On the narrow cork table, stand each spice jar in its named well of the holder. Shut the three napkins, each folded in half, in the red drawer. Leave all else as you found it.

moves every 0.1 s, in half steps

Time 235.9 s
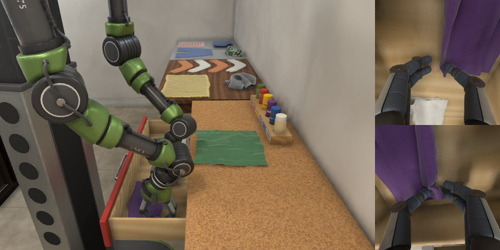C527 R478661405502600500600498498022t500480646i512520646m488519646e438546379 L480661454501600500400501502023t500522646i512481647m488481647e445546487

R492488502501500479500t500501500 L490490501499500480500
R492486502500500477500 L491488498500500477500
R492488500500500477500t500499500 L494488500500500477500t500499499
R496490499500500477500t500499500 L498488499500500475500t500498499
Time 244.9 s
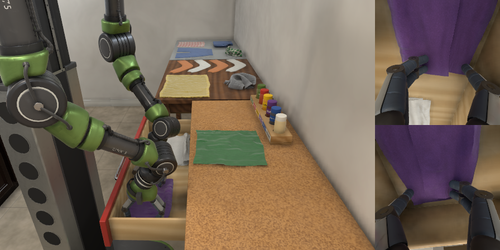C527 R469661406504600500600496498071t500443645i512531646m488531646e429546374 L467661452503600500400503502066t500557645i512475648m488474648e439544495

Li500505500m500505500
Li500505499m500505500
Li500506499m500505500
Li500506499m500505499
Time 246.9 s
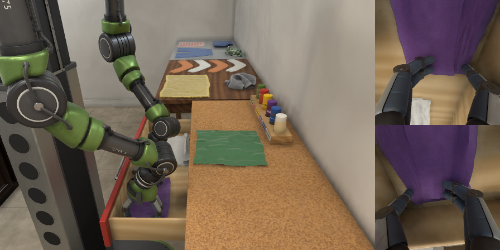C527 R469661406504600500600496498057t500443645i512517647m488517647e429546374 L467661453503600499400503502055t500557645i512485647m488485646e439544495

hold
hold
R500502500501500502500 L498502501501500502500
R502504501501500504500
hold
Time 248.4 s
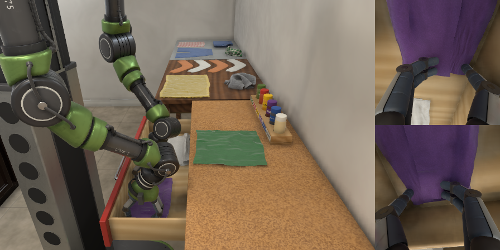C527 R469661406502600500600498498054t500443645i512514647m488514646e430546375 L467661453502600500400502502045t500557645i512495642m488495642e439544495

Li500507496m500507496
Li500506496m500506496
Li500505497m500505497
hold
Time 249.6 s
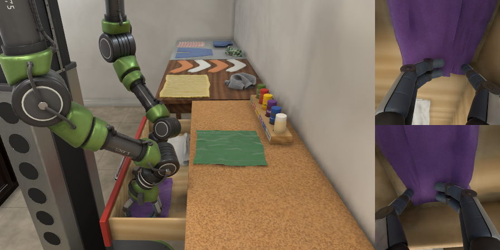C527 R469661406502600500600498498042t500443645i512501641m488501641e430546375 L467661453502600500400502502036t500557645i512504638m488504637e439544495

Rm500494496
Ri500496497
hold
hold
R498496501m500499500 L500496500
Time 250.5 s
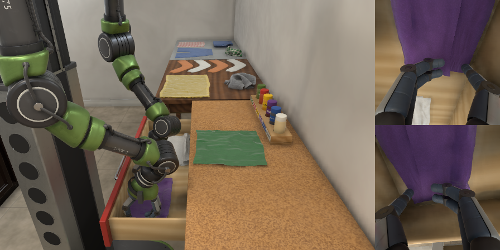C527 R469659406502600500600498498036t500443645i512497638m488496638e429546374 L467659453502600500400502502036t500557645i512504638m488504637e438544496

R500492500 L499492498
hold
L500498500
hold
hold
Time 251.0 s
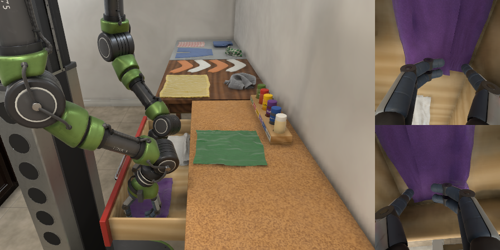C527 R469659406502600500600498498036t500443645i512497638m488496638e428546374 L467658453502600500400502502036t500557645i512504638m488504637e438544496

hold
hold
L498500499
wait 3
Li500494503m500495503
Lm500493503
Li500493503m500493503
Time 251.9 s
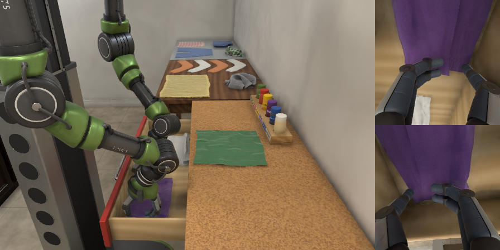C527 R469659406502600500600498498036t500443645i512497638m488496638e428546374 L467659452502600500400502502039t500557645i512501639m488501639e438544496

Li500493503m500493503
Li500493503m500493503
Li500493503m500493503
Li500493503m500493503
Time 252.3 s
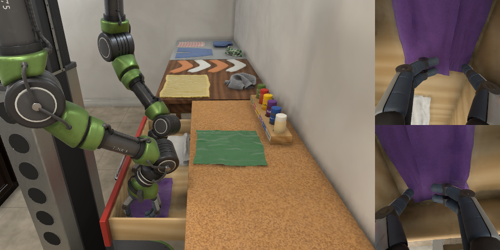C527 R469659406502600500600498498036t500443645i512497638m488496638e428546374 L467659452502600500400502502047t500557645i512493643m488493643e438544496

Li500493503m500493503
Li500493502m500493502
Li500493502m500493502
Li500494501m500494501
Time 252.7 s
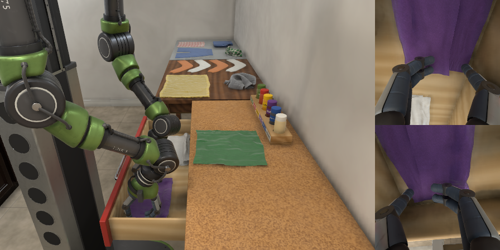C527 R469659406502600500600498498036t500443645i512497638m488496638e428546374 L467659452502600500400502502055t500557645i512485646m488485646e438544496

Li500494501m500494501
Li500494501m500494501
Li500494501m500494501
Ri500507504m500507504 Li500494501m500494501
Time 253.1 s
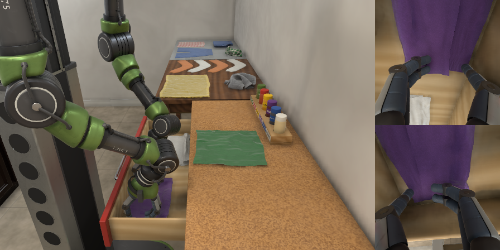C527 R469659406502600500600498498036t500443645i512497638m488496638e428546374 L467659452502600500400502502062t500557645i512478647m488478647e438544496

Li500495500m500494500
Li500495500m500495500
Ri500507503m500507503 Li500495500m500495500
Ri500507503m500507503 Li500495500m500494500
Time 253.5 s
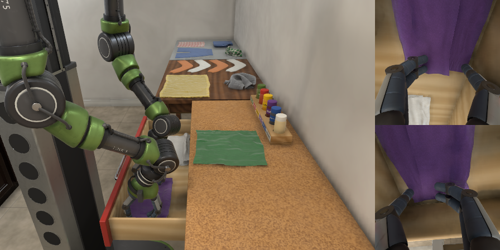C527 R469659406502600500600498498043t500443645i512504642m488503642e428546374 L467659452502600500400502502068t500557645i512473647m488472647e438544496

Ri500507503m500507503 Li500495500m500494500
Ri500507503m500507503 Li500495500m500494500
Ri500507502m500507502 Li500495500m500494500
Ri500506501 Li500495500m500494500
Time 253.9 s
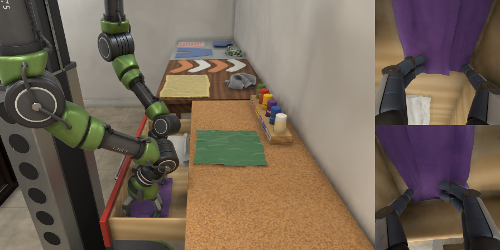C527 R469659406502600500600498498052t500443645i512512645m488511645e428546374 L467659452502600500400502502074t500557645i512467647m488465647e438544496

Ri500506501m500506501 Li500495500m500495500
Ri500506501m500506501 Li500495499m500495499
Ri500506501m500506501 Li500495499
Ri500506501m500506501
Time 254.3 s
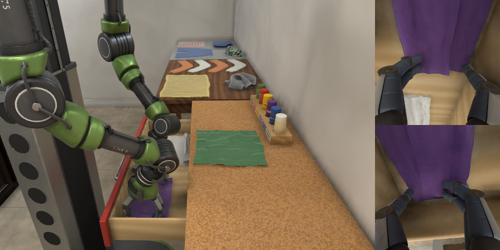C527 R469659406502600500600498498058t500443645i512519646m488518646e428546374 L467659452502600500400502502079t500557645i512462647m488460646e438544496

Ri500506501m500506501 Lm500499500
R498500501i500506500m500505500
R497504505i500505500m500505500 L498504499
R498508507i500505500m500505500 L497508497
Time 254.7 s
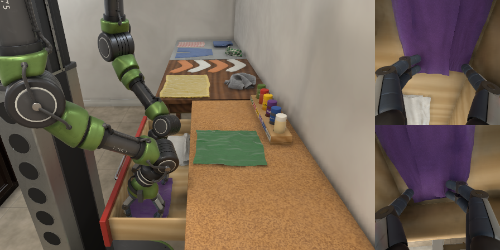C527 R469659406502600500600498498064t500443645i512525647m488524647e428546374 L467659452502600500400502502081t500557645i512460646m488459646e438544496

R498512507i500506500m500506500 L497512497
R499512502i500506500m500506500 L499512496
R501510502i500506500m500506500 L499510498
R500508500i500506500m500506500
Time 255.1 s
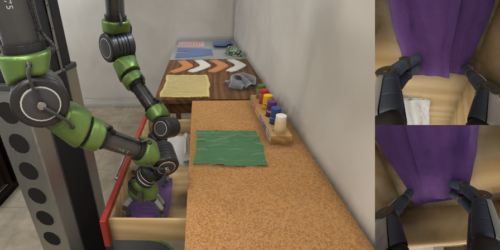C527 R469661407502600500600498498071t500443645i512531647m488530647e430546375 L467661452502600500400502502081t500557645i512460646m488459646e439544495

Ri500506500m500506500 L498504501
Ri500506500m500506500
Ri500505500m500506500 L498502501
hold
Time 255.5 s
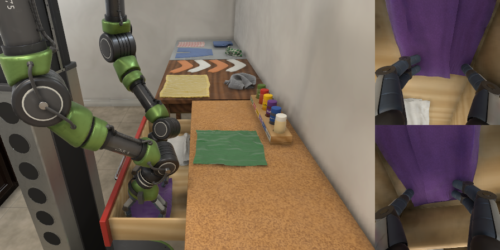C527 R469661407502600500600498498077t500443645i512538647m488536647e430546375 L467661452502600500400502502081t500557645i512460646m488459646e439544495

hold
hold
Li500506500m500506500
hold
Lm500506500
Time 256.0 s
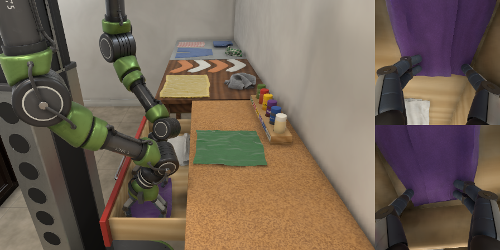C527 R469661407502600500600498498079t500443645i512539647m488538647e430546375 L467661452502600500400502502076t500557645i512464646m488463646e439545495

Li500505500m500506500
Li500505500m500505500
Li500505500m500505500
Lm500504500
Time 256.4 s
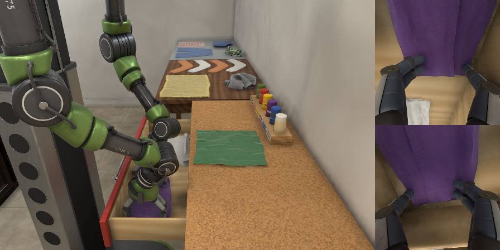C527 R469661407502600500600498498079t500443645i512539647m488538647e430546375 L467661452502600500400502502072t500557645i512468646m488467647e439545495

hold
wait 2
Ri500494500m500495500
hold
Rm500495500
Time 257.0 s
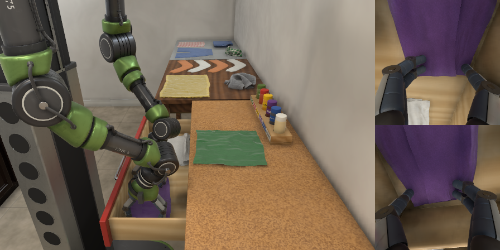C527 R469661407502600500600498498075t500443645i512535647m488535647e430546375 L467661452502600500400502502070t500557645i512470646m488470647e439545495

Ri500495500m500495500
Ri500495500m500495500
Ri500495500m500495500
Ri500495500m500495500
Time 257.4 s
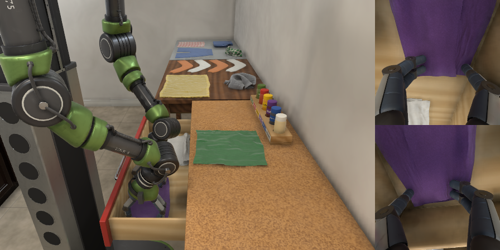C527 R469661407502600500600498498071t500443645i512531647m488531647e430546375 L467661452502600500400502502070t500557645i512470646m488470647e439545495

Ri500495500m500495500
Ri500495500m500495500
Ri500495500m500495500
Ri500495500m500495500
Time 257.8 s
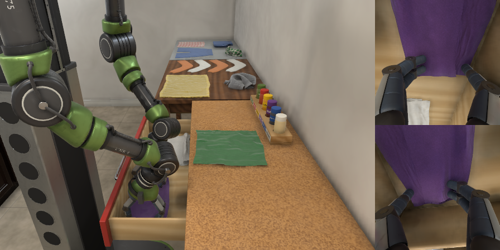C527 R469661407502600500600498498066t500443645i512526647m488526647e430546375 L467661452502600500400502502070t500557645i512470646m488470647e439545495

Ri500495500m500495500
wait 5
Rt500497500
Rt500502502
Rt500502502
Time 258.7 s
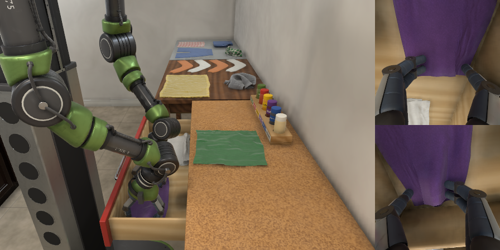C527 R469661407502600500600498498061t500443647i512521647m488522647e430546375 L467661452502600500400502502070t500557645i512470646m488470647e439544495

Rt500501502
Rt500499501
Rt500498501
hold
Rt500497501
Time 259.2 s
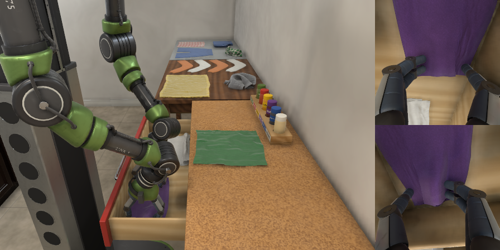C527 R469661407502600500600498498062t500442648i512521647m488521647e431546375 L467661452502600500400502502070t500557645i512470646m488470647e439544495

Rt500496500
Rt500495500
Rt500492498
Rt500491498
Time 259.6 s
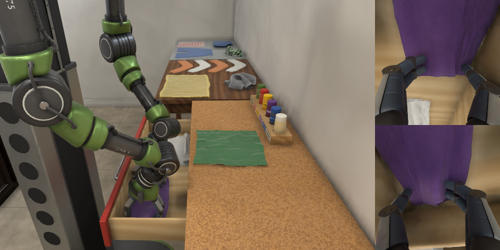C527 R469661407501600500600499498067t500437648i512521647m488521647e431546375 L467661452502600500400502502070t500557645i512470646m488470647e439545495

Rt500491497
Rt500495499
hold
Li500504500m500505500
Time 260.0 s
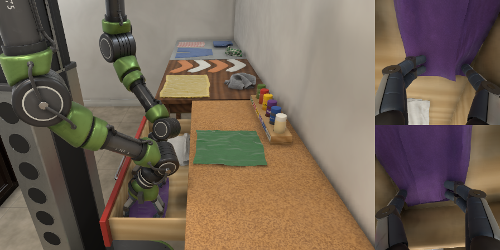C527 R469661407502600500600498498075t500429646i512521647m488521647e430546375 L467661452502600500400502502070t500557645i512470646m488470647e439545495

Rt500498500 Li500503501m500503501
Li500503501m500503501
Rt500498500 Li500503501m500503501
Li500504500m500504500
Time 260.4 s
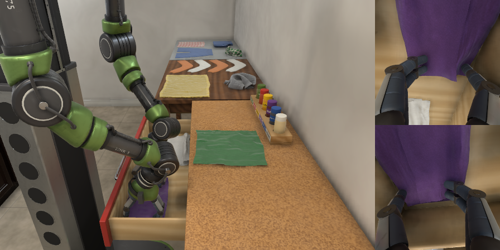C527 R469661407502600500600498498076t500428646i512521647m488521647e430546375 L467661452502600500400502502067t500557645i512473647m488473647e439544495

L498502501i500504500m500504500
Li500504500m500504500
Li500504500m500504500
Li500505500m500504500
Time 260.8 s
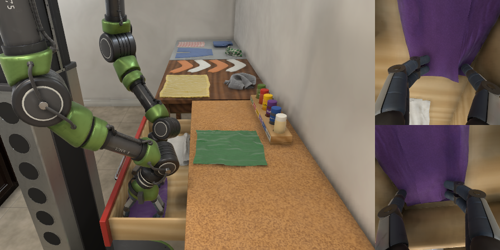C527 R469661407502600500600498498077t500427646i512521647m488521647e430546375 L467661452503600500400503502062t500557645i512478647m488478647e439544495

Li500505500m500504500
Li500505500m500504500
Li500505499m500505500
Li500505499m500505500
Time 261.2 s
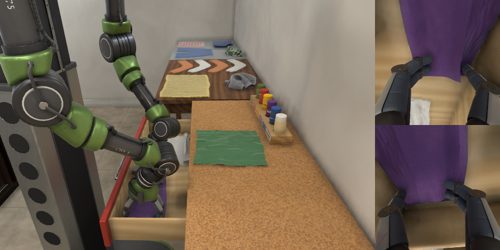C527 R469661407502600500600498498077t500427646i512521647m488521647e430546375 L467661452502600500400502502058t500557645i512483647m488482647e439544495

hold
Lm500503500
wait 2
Ri500497500m500497500
Ri500497501m500497501
Ri500497501m500497501
